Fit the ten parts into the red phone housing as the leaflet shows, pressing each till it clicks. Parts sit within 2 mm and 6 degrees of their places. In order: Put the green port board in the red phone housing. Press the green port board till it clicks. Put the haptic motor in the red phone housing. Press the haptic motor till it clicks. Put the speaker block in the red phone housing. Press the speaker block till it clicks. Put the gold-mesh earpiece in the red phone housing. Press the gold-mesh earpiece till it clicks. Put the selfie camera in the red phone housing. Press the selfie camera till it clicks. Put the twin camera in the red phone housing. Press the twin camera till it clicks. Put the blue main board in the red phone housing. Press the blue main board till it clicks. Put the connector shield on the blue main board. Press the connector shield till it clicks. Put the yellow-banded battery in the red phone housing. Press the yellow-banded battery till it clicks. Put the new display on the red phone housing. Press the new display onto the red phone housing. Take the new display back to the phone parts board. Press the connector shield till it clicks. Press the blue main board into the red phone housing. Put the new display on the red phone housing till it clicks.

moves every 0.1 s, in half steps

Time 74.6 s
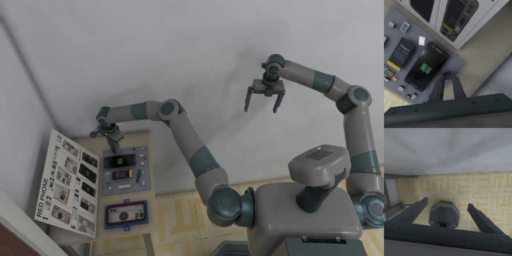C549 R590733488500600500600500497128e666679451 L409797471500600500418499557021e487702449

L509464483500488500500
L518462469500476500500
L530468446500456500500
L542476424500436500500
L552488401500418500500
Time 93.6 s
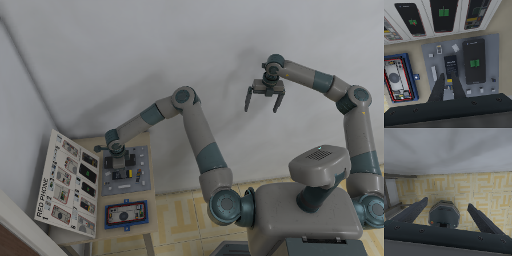C549 R590733488500600500600500497128e666679451 L427792435500600499483501599021e501687452

L525498659e557526522
L525498657e548530518
L524498650e536530514
L522504632e525532510
L518510607e513536508
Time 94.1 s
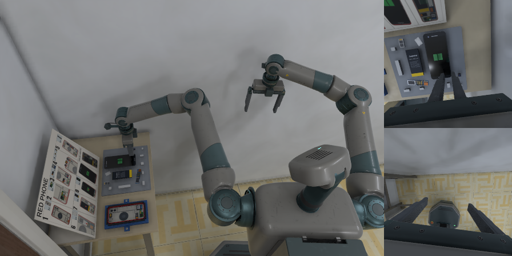C549 R590733488500600500600500497128e666679451 L432792466500600499483501599021e510692455

L514516573
L509518544
L504516521
L503514507
hold
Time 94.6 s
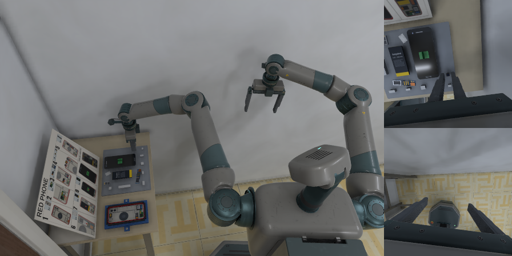C549 R590733488500600500600500497128e666679451 L433796474500600500483500599021e511697456

hold
hold
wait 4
L502502498
L502506498
L502510498
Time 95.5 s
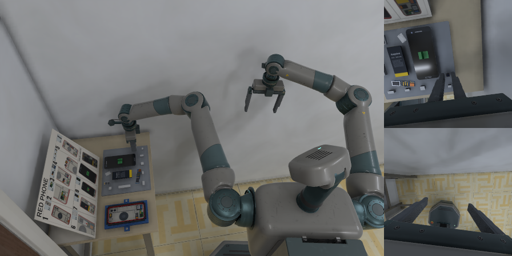C549 R590733488500600500600500497128e666679451 L433797474500600500483500599021e511698456

L502508498
L502506498
hold
hold
L501498496500500500487
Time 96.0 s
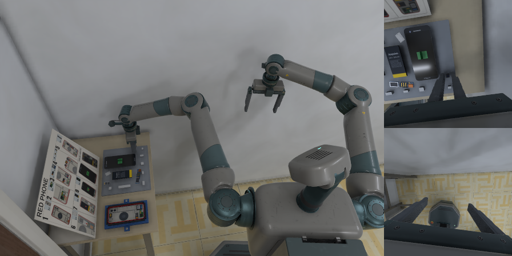C549 R590733488500600500600500497128e666679451 L433799474500600500483500599021e510699456

hold
hold
hold
L502496498
L502488498
L501476494
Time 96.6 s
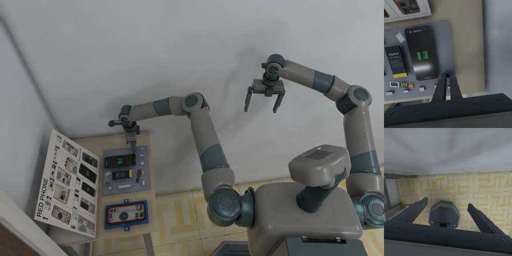C549 R590733488500600500600500497128e666679451 L433798474500600500483500599010e510699456

L500464480
L497458461
L493464434
L490476407
L485488380
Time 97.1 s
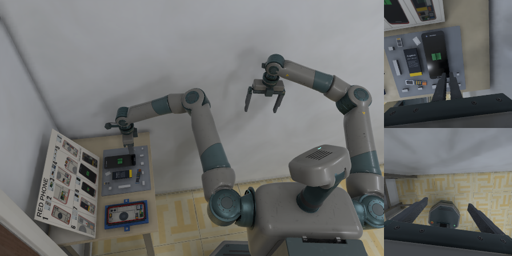C549 R590733488500600500600500497128e666679451 L432792462500600500483500599010e511693455

L481494363
L481496353e460474485
L482496349e451474481
L482498349e445474478
L482498349
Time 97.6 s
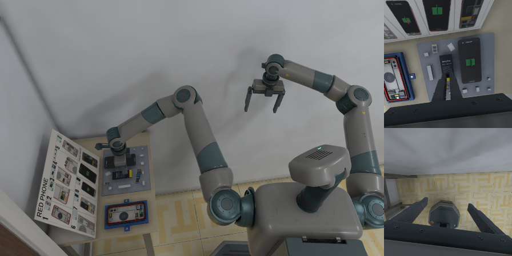C549 R590733488500600500600500497128e666679451 L427792432500600501483499599010e502686452

L482498349
L482498349
L481498351
L481498351500502500500
L481498353
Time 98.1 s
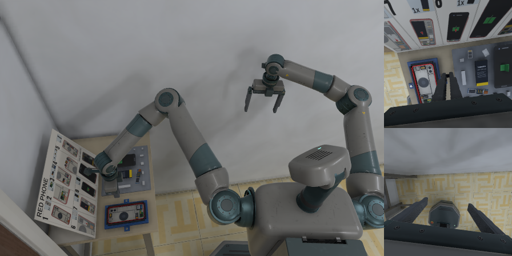C549 R590733488500600500600500497128e666679451 L423792401500600501484499599010e485683444

L482498357
L486502374
L489506399
L494512430
L497514457498500502500
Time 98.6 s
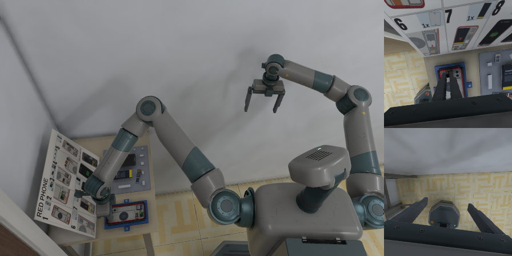C549 R590733487500600500600500497128e666679451 L420793379500600501484499599010e469684434

L500514478
L500512490
hold
hold
hold
hold
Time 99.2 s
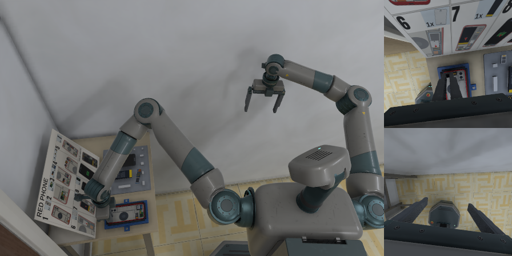C549 R590733488500600500600500497128e666679451 L420796377500600500484500599010e467685433

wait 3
L502500498
L502504500
L502506500
L502506498
hold
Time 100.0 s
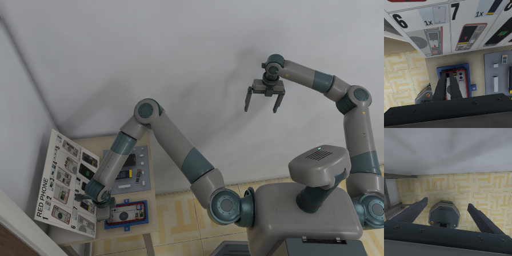C549 R590733488500600500600500497128e666679451 L420797377500600500484500599010e467686433

hold
L500500498
L500498498500500500505
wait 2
L502496498
L502494498
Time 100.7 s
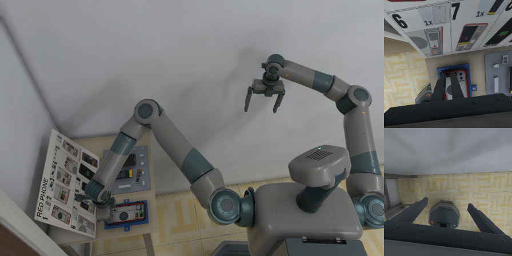C549 R590733488500600500600500497128e666679451 L420797377500600500484500599015e466686433

L506494499
L510494502
L510496502
hold
hold
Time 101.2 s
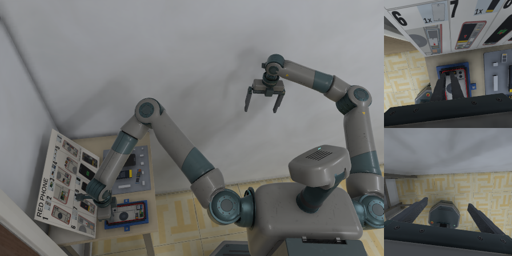C549 R590733488500600500600500497128e666679451 L421796377500600500484500599015e467686433

L502498498500500500485
hold
hold
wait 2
L502504498
L502510498
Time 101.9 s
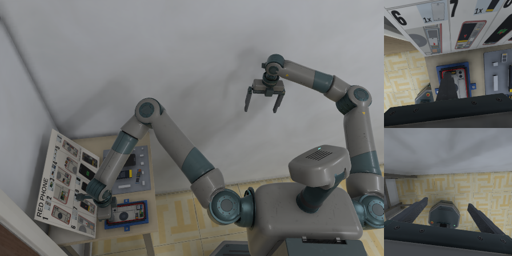C549 R590733488500600500600500497128e666679451 L421797378500600500484500599000e467686434

L500516498
L500518498
L500522498
L500526498
hold
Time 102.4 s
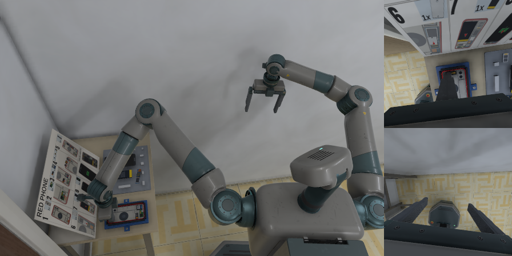C549 R591733487500600500600500497128e666679451 L421798378499600500484500599000e467687434

hold
hold
L500510498
L500496498e501488496
L500486498e504486499
L500478502502500498526
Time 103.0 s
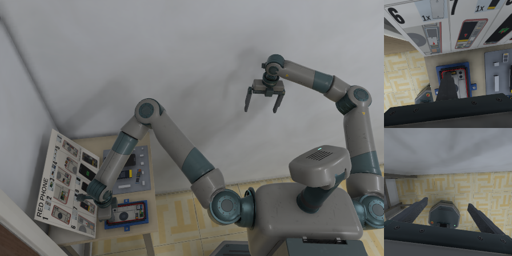C549 R590734488500600500600500497128e666680451 L421798378500600500484500599000e467686433

L495468515
L492464533
L483470564500502500500
L472480589
L462490613500504500500
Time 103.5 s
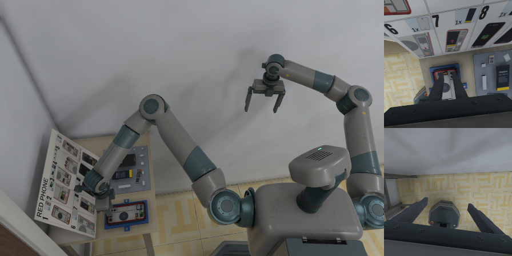C549 R591733487500600500600500497128e666679451 L418792387500600500485500599026e472683436

L457496629500504500500
L456498636500506500500
L456498634
L463504619502504502500
L471510596
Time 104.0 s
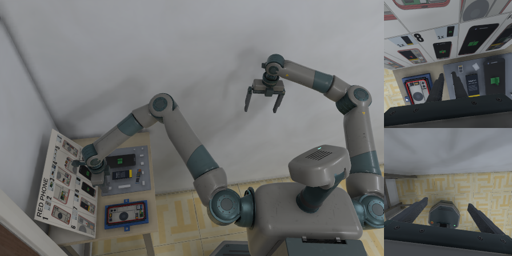C549 R590733488500600500600500497128e666679451 L408792414501600499488501599026e480689443

L480518566502502502500
L489520539502502500500
L495520517
L499516506
hold
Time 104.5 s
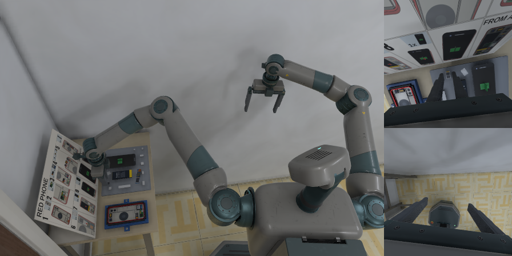C549 R590733488500600500600500497128e666679451 L405796423500600500489500599026e480693444

hold
hold
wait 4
L503506496
L503514496
L503518496
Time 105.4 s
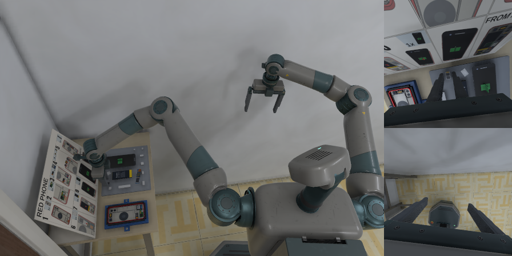C549 R590733488500600500600500497128e666679451 L405798423500600500489500599026e479694444

L500516498
L500510498
hold
L502500498
L502500498500500500484
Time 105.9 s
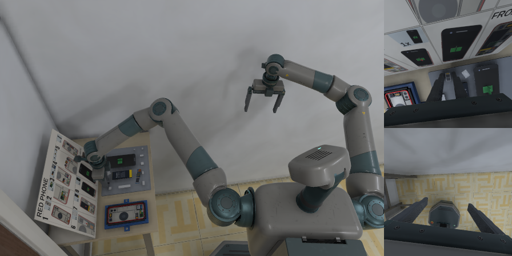C549 R590733488500600500600500497128e666679451 L405800423500600500489500599026e479696444

hold
hold
hold
L503494496
L503486496
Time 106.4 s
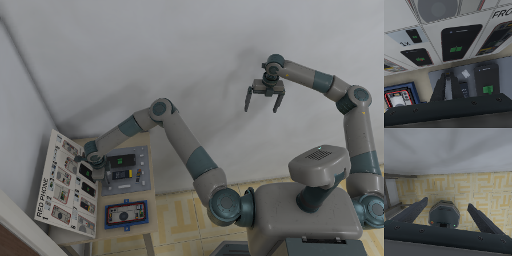C549 R590733488500600500600500497128e666679451 L405801423500600500489500599015e479696444

L502476498
L502470498
L502468498500496502500
L503466494500486500500
L506464489500472500500
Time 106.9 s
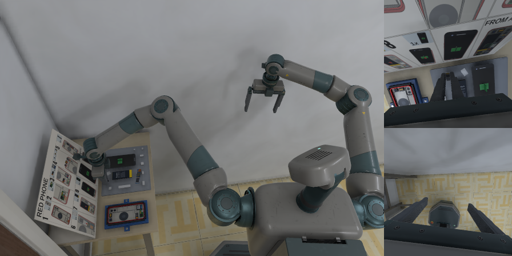C549 R590733488500600500600500497128e666679451 L406795423500600500485500599015e480693444

L510468477500452500500
L515478470500432500500
L517488462500412500500
L519494459500400500500
L520498457500392500500
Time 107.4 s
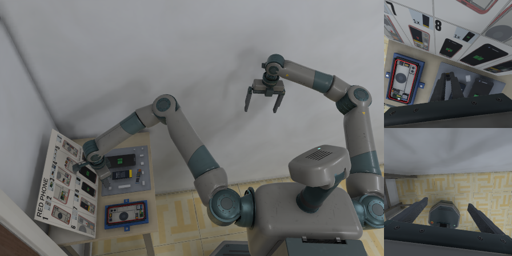C549 R590733488500600500600500497128e666679451 L409792416500600500434500575015e482692445

L520498457500390500500e502506502
L520498455500388500500e502506502
L522496455500388500500
L522498455500388500500
L522498457500388500500
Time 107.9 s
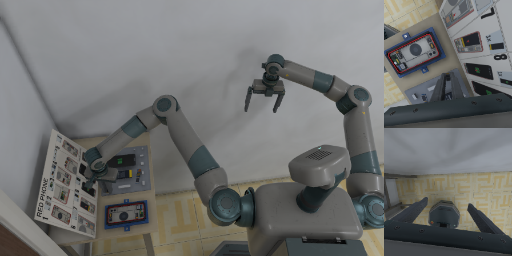C549 R590733488500600500600500497128e666679451 L413792407499600500400499504015e482693445

L522498455500388498500
L520498455500388498500
L520498455500388500500
L520498455500388500500
L522498455500390500500
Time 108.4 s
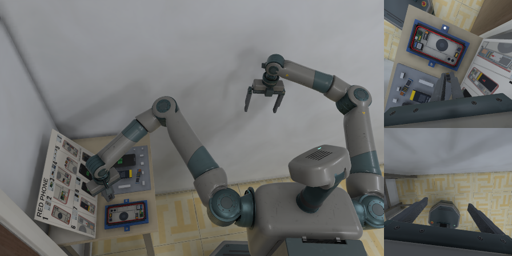C549 R590733488500600500600500497128e666679451 L417792398500600500429500429015e481695445

L522498455500390500500
L522498457500390498500
L519498459500394500500
L517502462500408500500e487500492
L513506470500424500500e491500494
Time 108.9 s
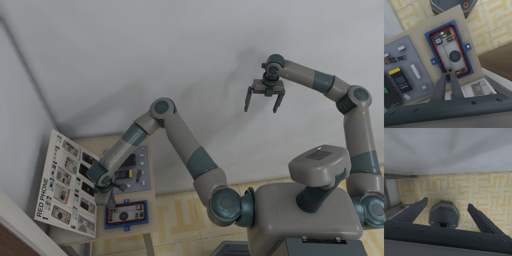C549 R590733488500600500600500497128e666679451 L420792390500600500496500400015e479696444

L512512480500448500500e491506494
L508514487500468500500e496512499
L505514493
L503510494500494500500
L501506496
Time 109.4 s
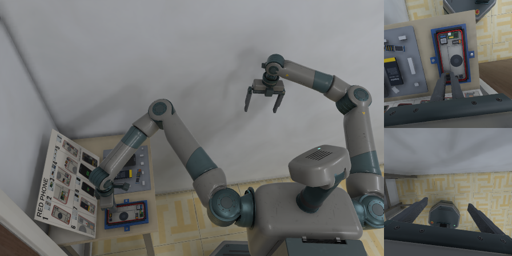C549 R590733488500600500600500497128e666679451 L421795388500600500516500401015e478697443

hold
hold
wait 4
L502500498
L502504498500498500500
L500506498
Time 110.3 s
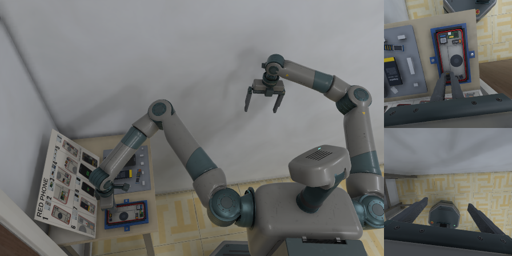C549 R590733488500600500600500497128e666679451 L421796388500600500516500401015e477697443

L500506498
hold
hold
hold
L502498498502500500510
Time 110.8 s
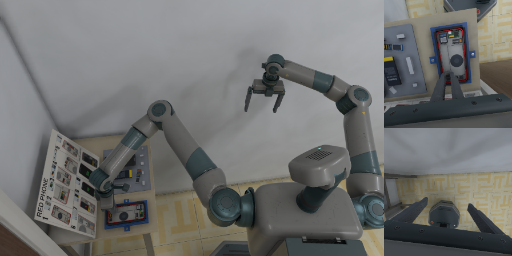C549 R590733488500600500600500497128e666679451 L421797388500600500517500401020e477698443

L502498498502500500505
hold
L502496498
L502494498
L498492498
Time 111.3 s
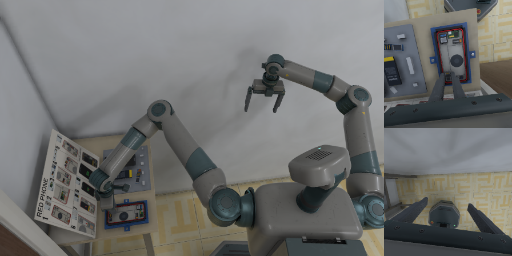C549 R590733488500600500600500497128e666679451 L421797388500600501517501401020e477698443

L496494497
hold
hold
hold
L502496498500500502480
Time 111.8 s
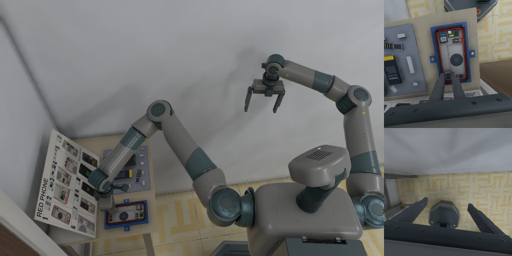C549 R590733488500600500600500497128e666679451 L421796388500600501517501401018e476697442

hold
hold
L500498498
L500502498
L500508498
L502512498
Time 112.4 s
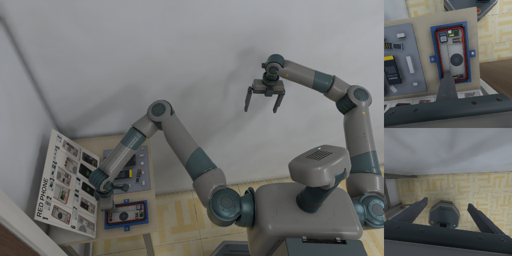C549 R590733488500600500600500497128e666679451 L420797388499600500517500401000e477698443

L502516498
L502520498
L502524498
L502524498
hold
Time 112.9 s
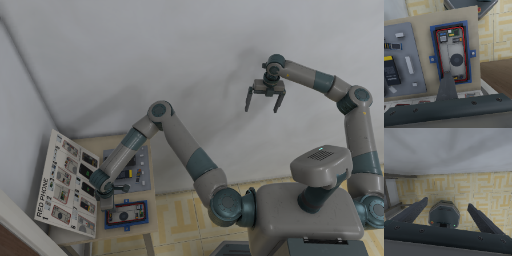C549 R591733487500600500600500497128e666679451 L420798388499600500517501401000e476699443

hold
L502510498
L502496498
L502488498
L504480503500500498540
L511468516500502500540
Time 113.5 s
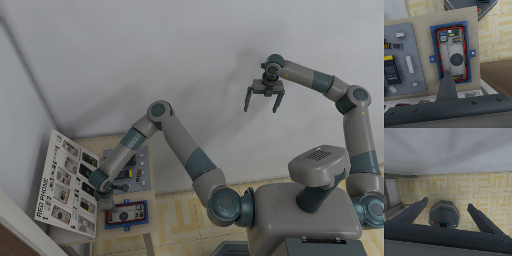C549 R590733488500600500600500497128e666680451 L420797388500600500517500401000e477698443

L520462534500504500540
L534470563500508500540
L547480589500512500540
L559490616500514500519
L568496632500516500500
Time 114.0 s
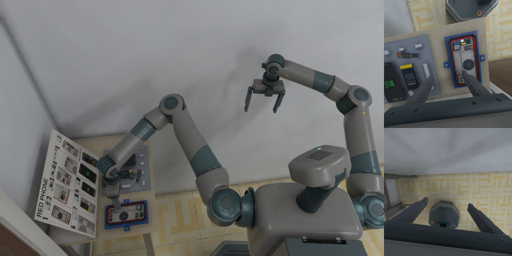C549 R590733488500600500600500497128e666679451 L427792402500600500511500401088e491694449

L571498638500516500500
L570500636500516500500
L561504618500514500500
L550510596502512500500e576504515
L535518565
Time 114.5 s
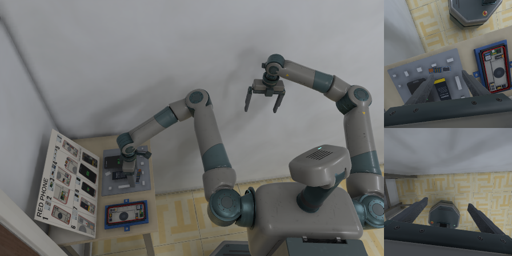C549 R591733488500600500600500497128e666679451 L440793429499600499500499400088e515694457

L523522541502504498500
L511520520
L505516507
L502508500
hold
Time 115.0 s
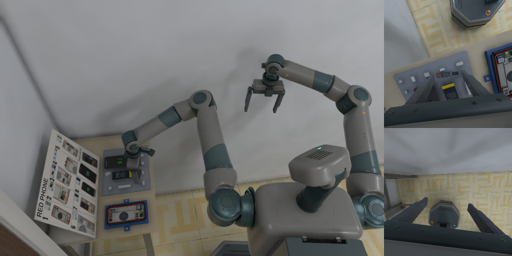C549 R590733488500600500600500497128e666679451 L443797435500600500498500400088e518696457

hold
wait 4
L502506498
L502514498
L502520498
L500518498
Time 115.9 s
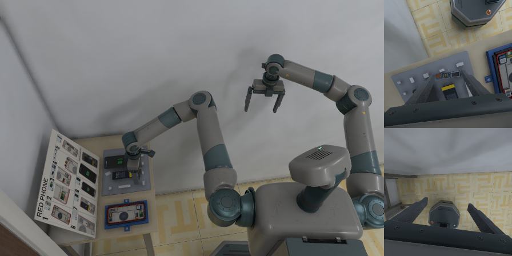C549 R590733488500600500600500497128e666679451 L443799435500600500498500400088e518698457

L500512498
L502506498
hold
L502498498500500502485
hold
